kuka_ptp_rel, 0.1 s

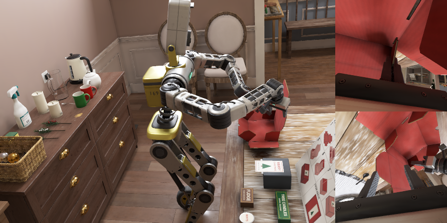R joints 87 42 -84 88 104 -68 -16, 523 -112 204, 12 50 -86, -87 47 15, 60. L joints 67 39 -97 112 18 -76 93, 501 144 55, 71 8 -70, -9 100 2, 2. Torso joints 382. Base. Camera 396 -1500 996, -25 85 -47, 97 20 -15

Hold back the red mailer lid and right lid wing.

R: PTP_REL {A1 -1.17, A2 -3.04, A3 2.52, A4 -8.09, A5 4.44, A6 -4.02, A7 -10.17}
L: PTP_REL {A1 0.01, A2 0.01, A3 0.00, A4 0.05, A5 -0.02, A6 -0.04, A7 0.02}
L: GRIP(0.0)
